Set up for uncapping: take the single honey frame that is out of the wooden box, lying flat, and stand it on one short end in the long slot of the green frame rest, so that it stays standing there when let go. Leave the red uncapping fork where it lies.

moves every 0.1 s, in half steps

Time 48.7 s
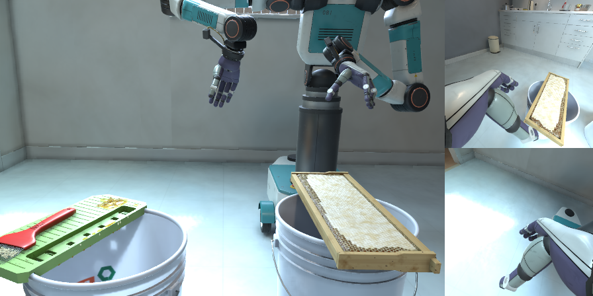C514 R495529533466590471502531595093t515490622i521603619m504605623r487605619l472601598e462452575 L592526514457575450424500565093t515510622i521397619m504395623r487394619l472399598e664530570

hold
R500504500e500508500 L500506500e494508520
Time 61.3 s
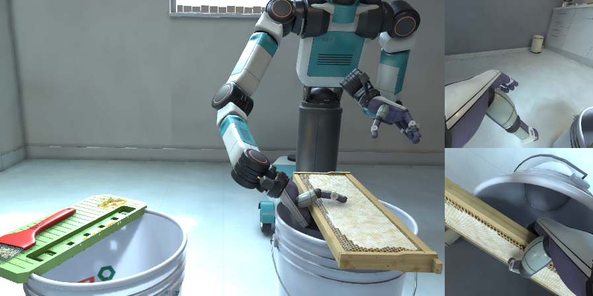C514 R569580440597485480515599496047t515525622i521604619m504570623r488569620l472566608e510532528 L627551509488575435402500519093t515510622i521397619m504395623r487394619l472398598e658545603

Rt500504500l501500500
Rt500504500
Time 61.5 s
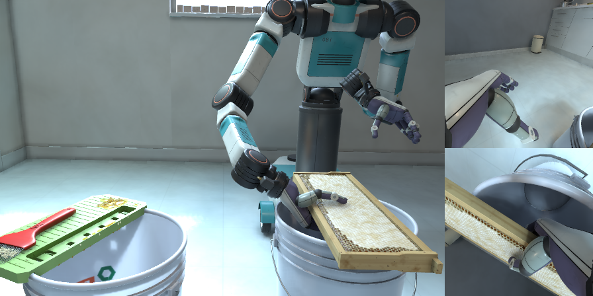C514 R569580440597485480515599496045t515527622i521604619m504570623r488569620l472566608e510532528 L627551509488575435402500519093t515510622i521397619m504395623r487394619l472398598e658545603

Rt500504500
Rt500504500
Rt500503499i500498501m500499500r500508500l499512499
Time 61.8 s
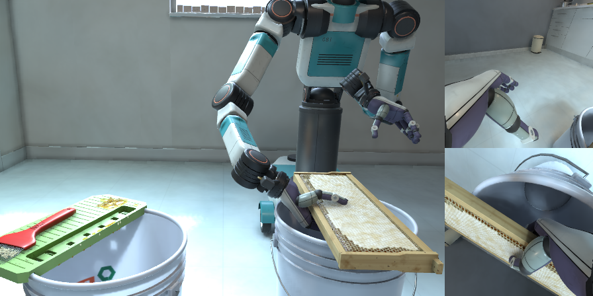C514 R569580440597485480515599496043t515529622i521604619m504570623r488569620l473567608e510532528 L627551509488575435402500519093t515510622i521397619m504395623r487394619l472398598e658545603

Rt502518493i500490503m500494498r500513499l500517498
Rt504532484i499481504m500489496
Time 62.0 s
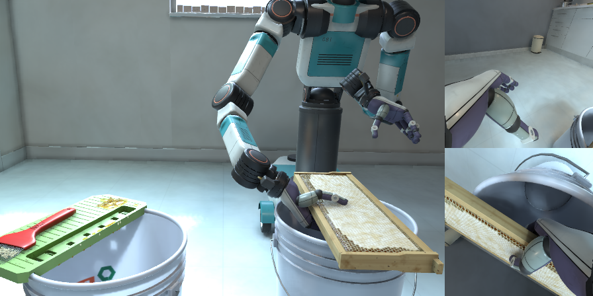C514 R569580440597485480515599496041t515530622i521602619m504570623r488573620l472573608e510532528 L627551509488575435402500519093t515510622i521397619m504395623r487394619l472398598e658545603

Rt505537479i499479503m500487495
Rt505534480m500486495l500501500
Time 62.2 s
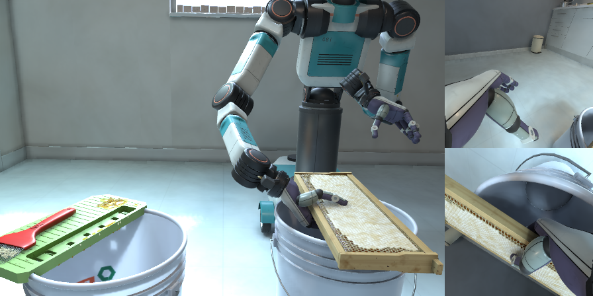C514 R569579440597484481515599496031t515534621i521589623m504571623r488581619l472583606e510532528 L627551509488575435402500519093t515510622i521397619m504395623r487394619l472398598e658545603

Rt505537480i500488501m500479494r500494500l500501500
Ri500492500m501478493
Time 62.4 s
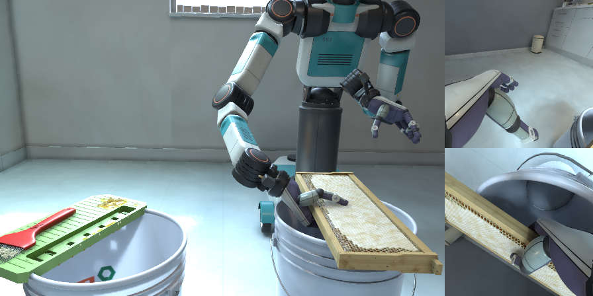C514 R570579440597484481515599495025t515535621i520578623m504572623r488580619l472583606e510532528 L627551509488575435402500519093t515510622i521397619m504395623r487394619l472398598e658545603

Rm501477493r500494500l500498500
Rr500494499
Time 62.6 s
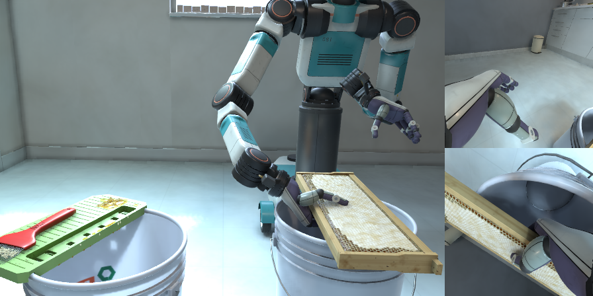C514 R570579440597484481515599495023t515535621i520574624m504572624r488576619l472584606e510532528 L627551509488575435402500519093t515510622i521397619m504395623r487394619l472398598e658545603

Ri500498500m501476491r500494499l500499500
Rr500499500
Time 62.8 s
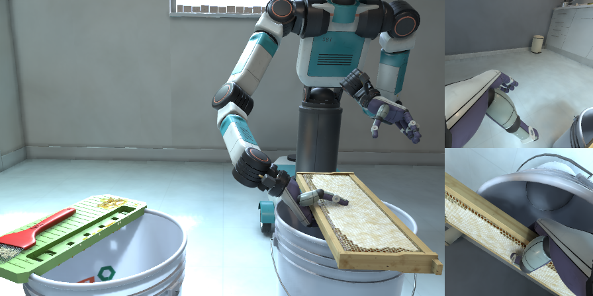C514 R570579440597485481515599496022t515535621i520574623m504572624r488573619l472581606e510532528 L627551509488575435402500519093t515510622i521397619m504395623r487394619l472398598e658545603

Rt506537479r500503501l500496501
hold
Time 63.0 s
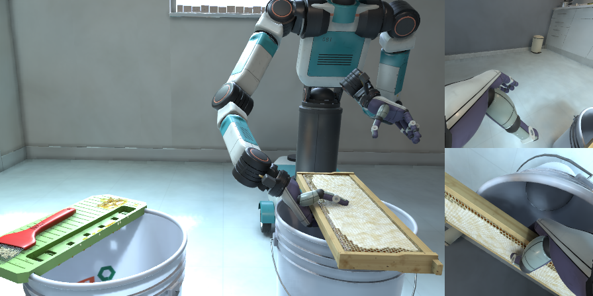C514 R570579440597485481515599496022t515535621i520574623m505572624r488573619l472582606e510532528 L627551509488575435402500519093t515510622i521397619m504395623r487394619l472398598e658545603

R495506504502500499500
hold
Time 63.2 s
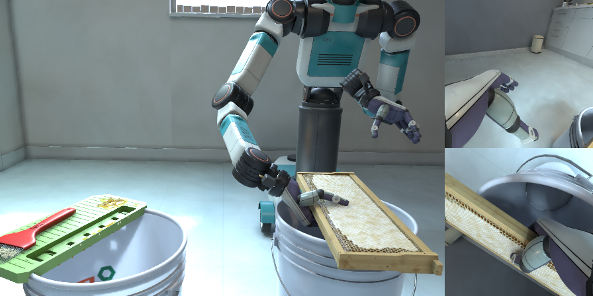C514 R570579440597485481515599496022t516536622i520574624m505572624r488575619l472578607e510532528 L627551509488575435402500519093t515510622i521397619m504395623r487394619l472398598e658545603

Rt505536479r500499500
hold
hold
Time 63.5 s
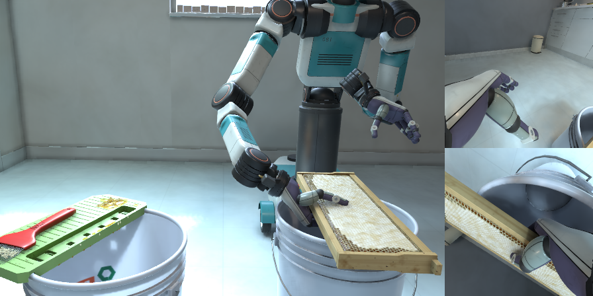C514 R569579440597484481515599496022t516536622i520574624m505572624r488574620l472578607e510532528 L627551509488575435402500519093t515510622i521397619m504395623r487394619l472398598e658545603

Rr500501500
hold
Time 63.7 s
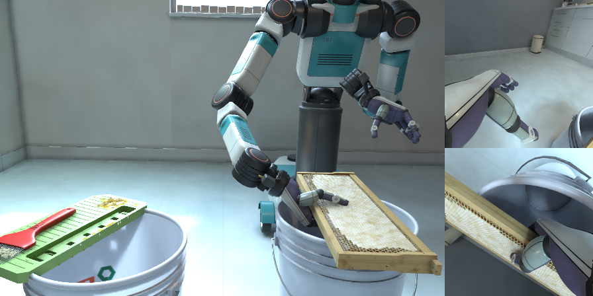C514 R569579440597484481515599496022t516535622i520574624m505572624r488575620l472578607e510532528 L627551509488575435402500519093t515510622i521397619m504395623r487394619l472398598e658545603

hold
Rr500499500
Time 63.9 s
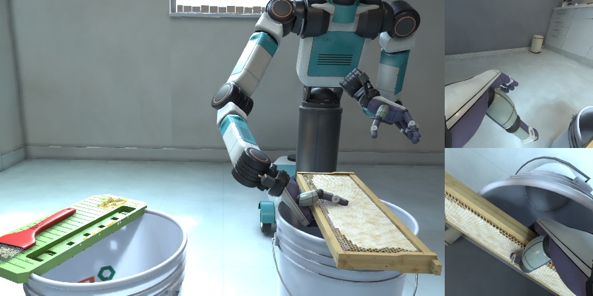C514 R569579440597484481515599496022t516536622i520574624m505572624r488575620l472578607e510532528 L627551509488575435402500519093t515510622i521397619m504395623r487394619l472398598e658545603

R495508503
hold
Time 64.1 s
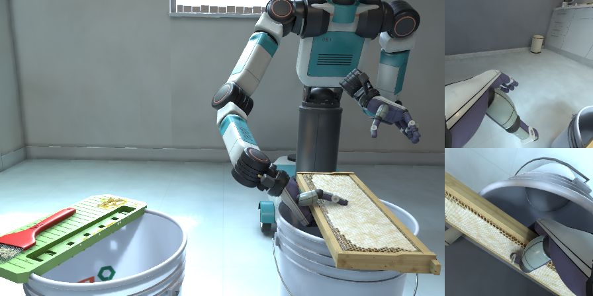C514 R569579440597484481515599496022t516536622i520574624m505572624r488574620l472578607e510532528 L627551509488575435402500519093t515510622i521397619m504395623r487394619l472398598e658545603

R496506502m499475490r500501500
hold
hold
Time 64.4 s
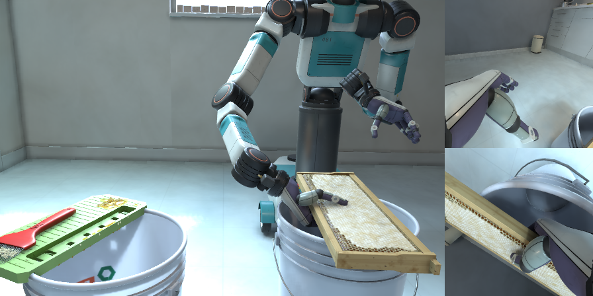C514 R569579440597484481515599496022t515536622i520574624m503572624r488575620l472578607e510532528 L627551509488575435402500519093t515510622i521397619m504395623r487394619l472398598e658545603

Rt506535479r500499500
R497508503
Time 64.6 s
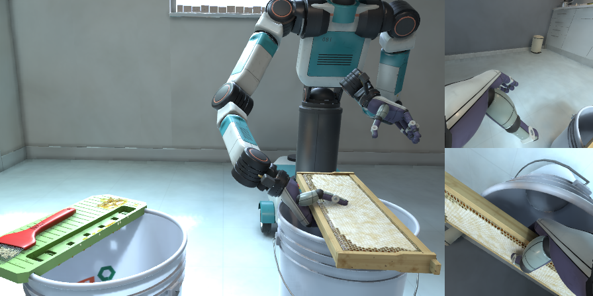C514 R569579440597484481515599495022t514536622i520574624m502572624r488575620l472578607e510532528 L627551509488575435402500519093t515510622i521397619m504395623r487394619l472398598e658545603

hold
Rm503475490r500501500
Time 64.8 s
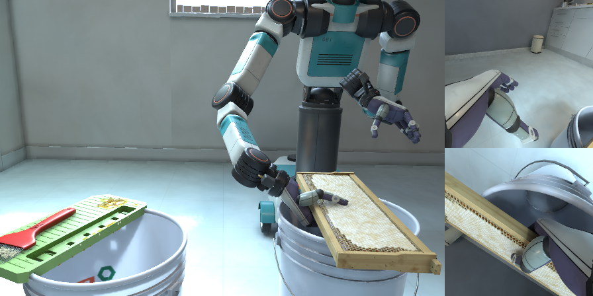C514 R569579440597484481515599495022t514535622i520574624m502572624r488574620l472578607e510532528 L627551509488575435402500519093t515510622i521397619m504395623r487394619l472398598e658545603

hold
hold
Rt506535480r500499500
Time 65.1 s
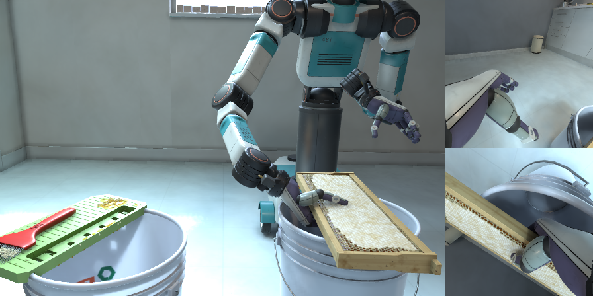C514 R569579440597484481515599496022t515535622i520574624m504572624r488575620l472578607e510532528 L627551509488575435402500519093t515510622i521397619m504395623r487394619l472398598e658545603

hold
hold
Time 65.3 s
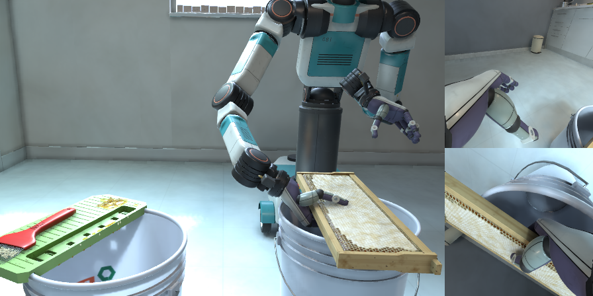C514 R569579440597484481515599496022t515535622i520574624m504572624r488575620l472578607e510532528 L627551509488575435402500519093t515510622i521397619m504395623r487394619l472398598e658545603

Ri500499500r500501500
hold
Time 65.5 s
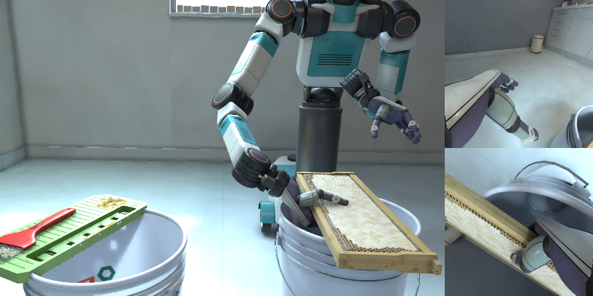C514 R569579440597484481515599496022t515535622i520574624m504572624r488574620l472578607e510532528 L627551509488575435402500519093t515510622i521397619m504395623r487394619l472398598e658545603

R495498504
R497486503r500499500
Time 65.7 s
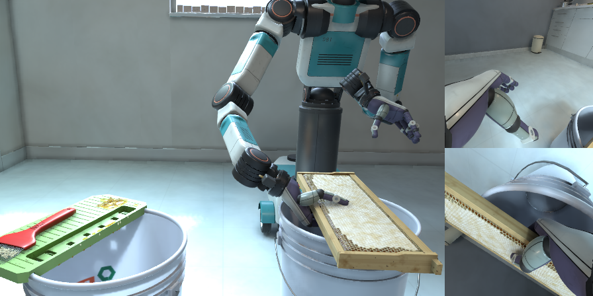C514 R570579440597485481515599496022t515536622i520574624m504572624r488575620l472578607e510532528 L627551510488575435402500519093t515510622i521397619m504395623r487394619l472398598e658545603

R496468502
R496450500t505532482i500495500m501471488r500498499
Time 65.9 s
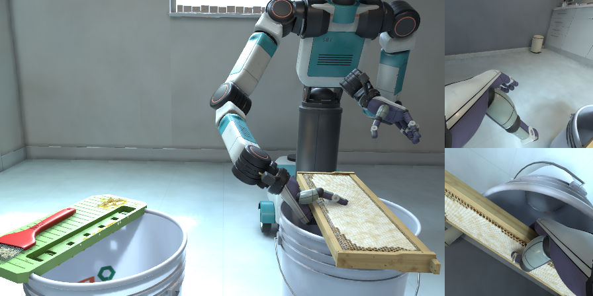C514 R569577441597486481514599496022t515540621i521577624m504576625r487577620l472578607e508532529 L627551509488575435402500519093t515510622i521397619m504395623r487394619l472398598e658545603

R498440496t504529483r500494499
R503444497t505530479i500492500m500472492
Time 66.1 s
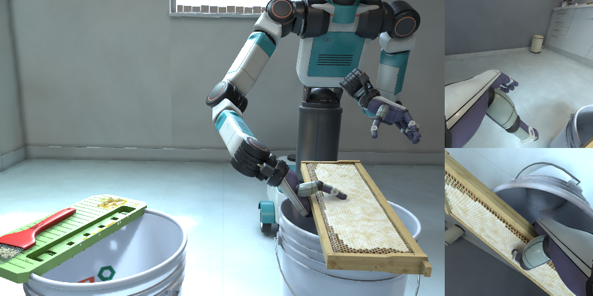C514 R568573441597486481514599496022t517543620i521581624m504578625r487578620l472578607e505531530 L627551509488575435402500519093t515510622i521397619m504395623r487394619l472398598e658545603

R506456499
Rt501528481i500489500r501497500
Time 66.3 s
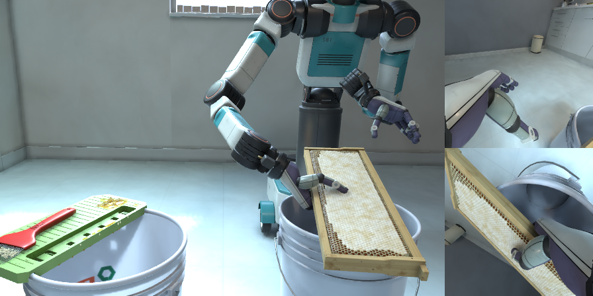C514 R569568441597486480514599497022t519545619i520584623m503579626r487576619l472578607e504530531 L627551509488575435402500519093t515510622i521397619m504395623r487394619l472398598e658545603

Rt500526482i500486500m502471491
hold
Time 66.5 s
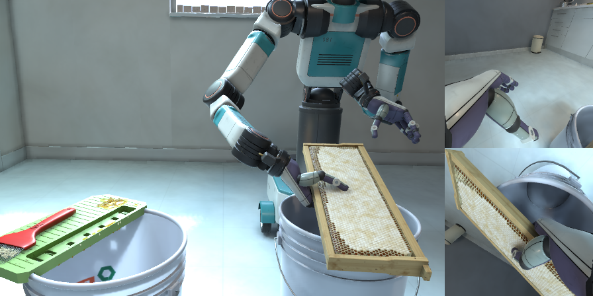C514 R569567441597486481514599497022t519545619i520584623m502579626r487576620l472578607e504530531 L627551509488575435402500519093t515510622i521397619m504395623r487394619l472398598e658545603

hold
Rt500526483m502470491r500494499
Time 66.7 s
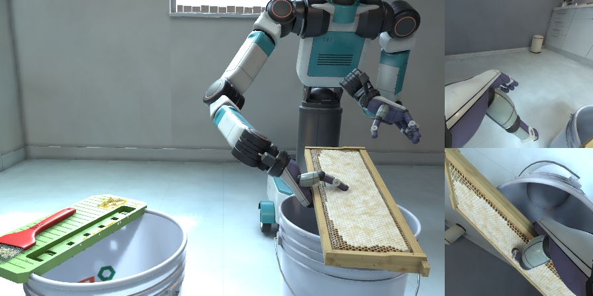C514 R569567441597485481514599497022t518545619i520584623m503580626r488577620l472578607e504530531 L627551509488575435402500519093t515510622i521397619m504395623r487394619l472398598e658545603

R500490500
R496484502498504496500
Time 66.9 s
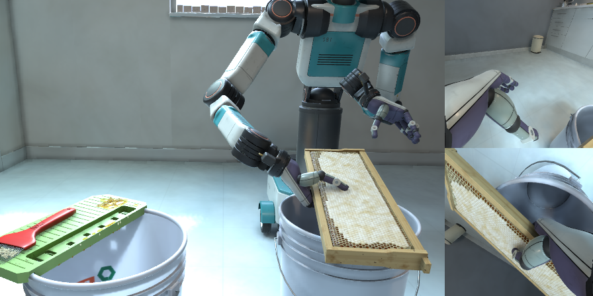C514 R569567441597485481514599496022t518545619i520583623m504580626r487577620l472578607e504530531 L627551509488575435402500519093t515510622i521397619m504395623r487394619l472398598e658545603

R488476503497510495500
R477464506494518492500t499525483i501487500e470498536
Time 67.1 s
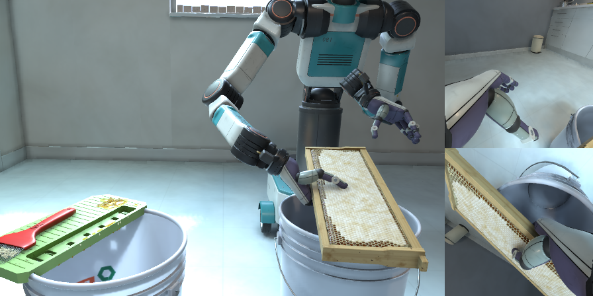C514 R568566440596484478515599495022t518545619i520583623m504580626r487577620l472578607e502530533 L627551509488575435402500519093t515510622i521397619m504395623r487394619l472398598e658545603

R467452509491524491500e462496551
R460442510490530487500e460498561
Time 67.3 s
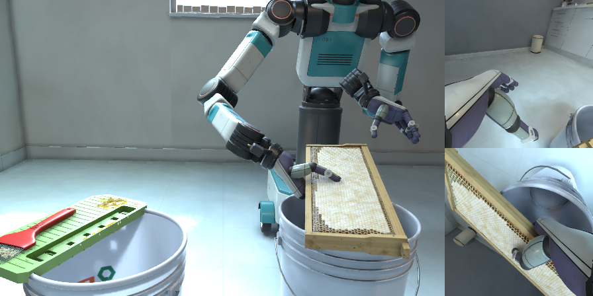C514 R563561441593481469517598490022t518545619i520583623m504580626r487577620l472578607e498529538 L627551509488575435402500519093t515510622i521397619m504395623r487394619l472398598e658545603

R460440510487532486500e464498565
R459440510485534487500e469498565
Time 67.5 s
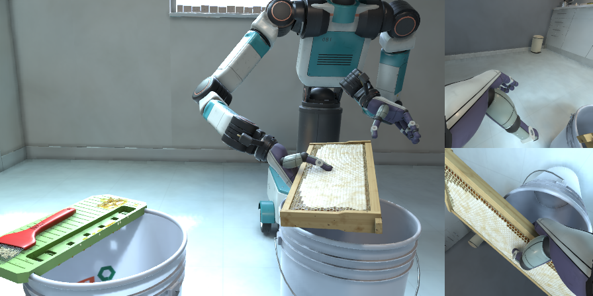C514 R559556442588475459520597483022t517545619i521583623m504580626r487578620l472578607e494529545 L627551509488575435402500519093t515510622i521397619m504395623r487394619l472398598e658545603

R458440509483534488500e476498562
R458444509482532491500e481500559
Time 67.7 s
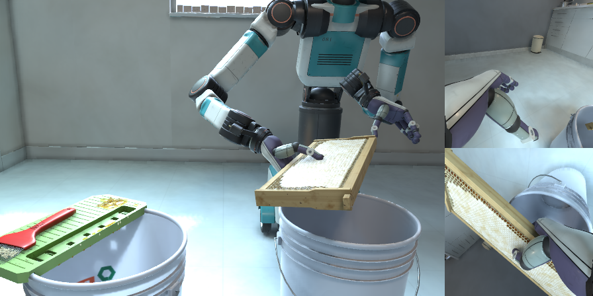C514 R555551442583471452520595477022t517545619i521583623m504580626r487578620l472578607e491529552 L627551509488575435402500519093t515510622i521397619m504395623r487394619l472398598e658545603

R458446509482534491500e487502557
R458448509481534491500t500525484m501469490r501493499e492502554
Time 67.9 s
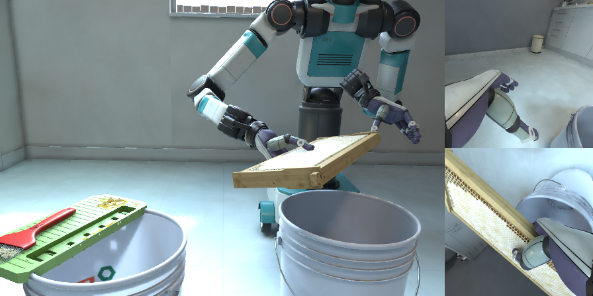C514 R548545443573464442519592467022t517545619i521583623m504580626r487578620l472578607e489529558 L627551509488575435402500519093t515510622i521397619m504395623r487394619l472398598e658545603

R456450509479534492500e498504552
R457450507479532492500e503506545
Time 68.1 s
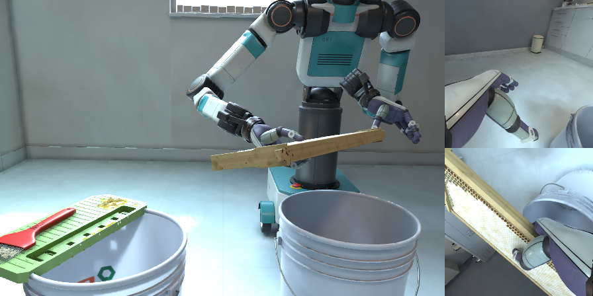C514 R543541444565459436516589458022t517545619i521583623m504580626r488578620l472578607e488529564 L627551509488575435402500519093t515510622i521397619m504395623r487394619l472398598e658545603

R459452506478532495500e507508539
R458454504477534498500e510510535
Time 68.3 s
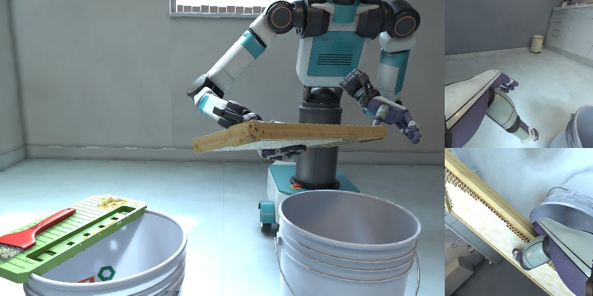C514 R538537444557453432511586450022t517545619i521583623m504580626r488578620l472578607e488529568 L627551509488575435402500519093t515510622i521397619m504395623r487394619l472398598e658545603

R459456506477534498500e510510531
R459456506477532498500e505508524
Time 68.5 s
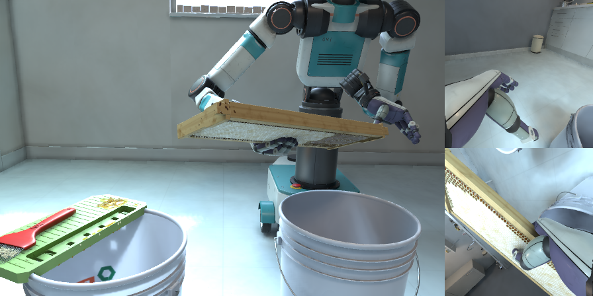C514 R533533445548448429504582443022t517544619i521583623m504580626r488578620l472578607e489530571 L627551509488575436402500519093t515510622i521397619m504395623r487394619l472398598e658545603

R460454505476532500500e505504515
R459460502478534504500e510508513
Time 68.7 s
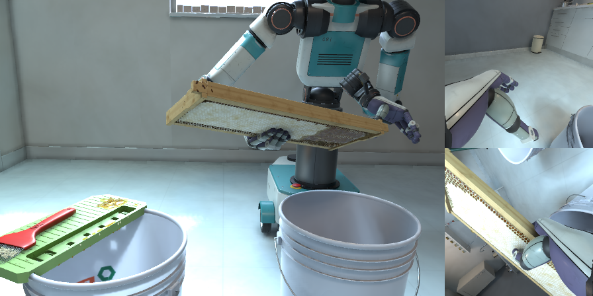C514 R528529446540442429497577436022t516544619i521583623m504580626r488578620l472578607e489530573 L627551510488575435402500519093t515510622i521397619m504395623r487394619l472398598e658545603

R458462504478534504500e519518513
R456462505478534506500e526524512
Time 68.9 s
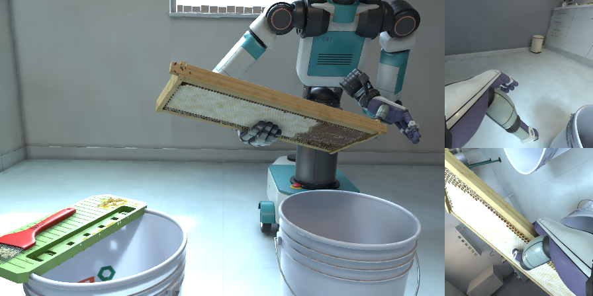C514 R523526446532438429487572431022t516544619i521582623m504580626r488578620l472578607e491531575 L627551509488575435402500519093t515510622i521397619m504395623r487394619l472398598e658545603

R458464504478534506500e529526506 L501498502
R460464503479532507500t500525485i500489500e532524503
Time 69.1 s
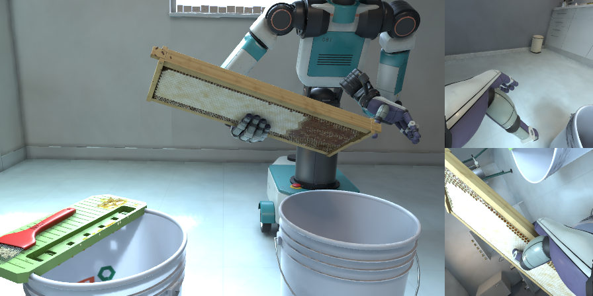C514 R518524447525434429476566429022t516544619i521582623m504580626r488578620l472578607e494534576 L627551509488575435402500519093t515510622i521397619m504395623r487394619l472398598e658545603

R460466503480532509500e532524498
R457468502481534511500e530524493
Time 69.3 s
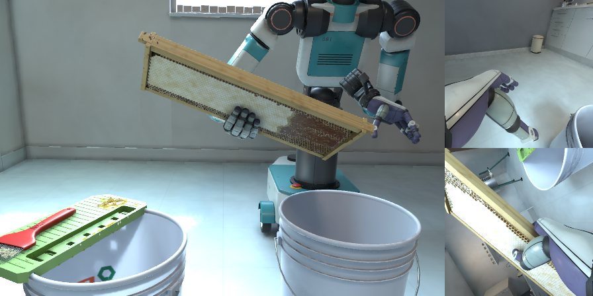C514 R513521447519430431465560429022t516544619i520582623m504579626r488578620l472578607e497536576 L627551509488575435402500519093t515510622i521397619m504395623r487394619l472398598e658545603

R459472502481532511500e530522488
R459470502482532513500e528518485
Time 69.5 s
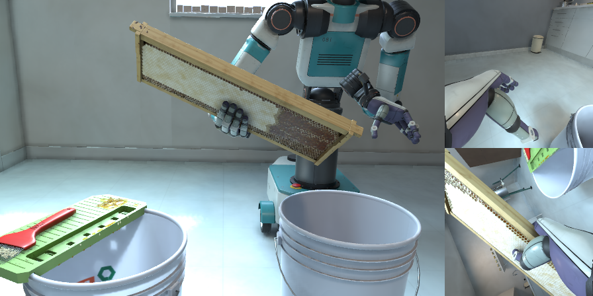C514 R508519448514427433453554430022t516544619i520582624m504579626r487578620l472578607e500538575 L627551509488575435402500519093t515510622i521397619m504395623r487394619l472398598e658545603

R458472504483534515500e526516484
R456474505484534514500
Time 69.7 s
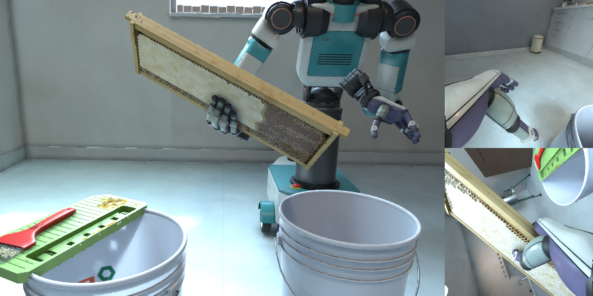C514 R503517448510424436441547434022t516544619i520582624m504579626r488578620l472578607e503540573 L627551509488575435402500519093t515510622i521397619m504395623r487394619l472398598e658545603

R455474503487534515500
R457476502488534517500
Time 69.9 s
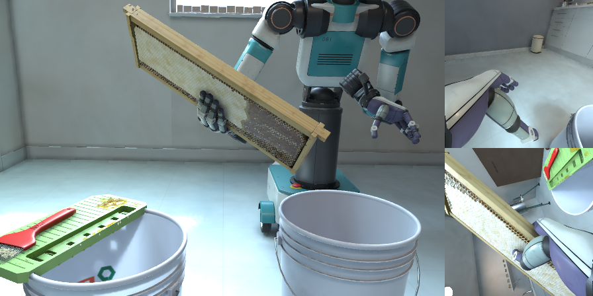C514 R499516449508422438434543439022t515544619i520582624m504579626r488578620l472578607e505541571 L627551509488575435402500519093t515510622i521397619m504395623r487394619l472398598e658545603

R458478504488532517500
R454478506490534516500
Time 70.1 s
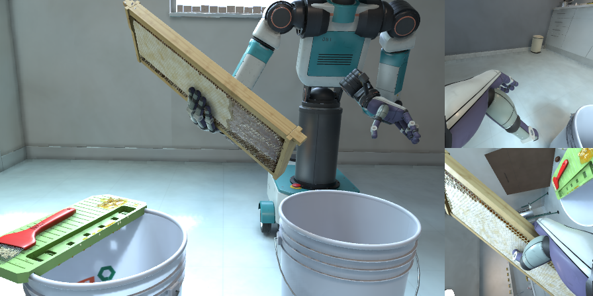C514 R492515450504420440421534449022t515543619i520582624m504579626r488578620l472578607e507542569 L627551509488575436402500519093t515510622i521397619m504395623r487394619l472398598e658545603

R453478504490534516500
R457482502492534517500
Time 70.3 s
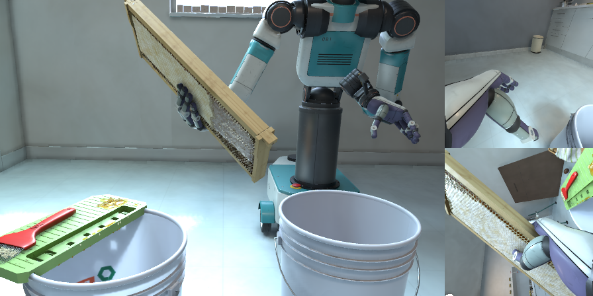C514 R488514450502419441415530456022t515543619i520581624m504579626r488578620l472578607e509543566 L627551509488575435402500519093t515510622i521397619m504395623r487394619l472398598e658545603

R459482502495534518500
R457484502495534518500
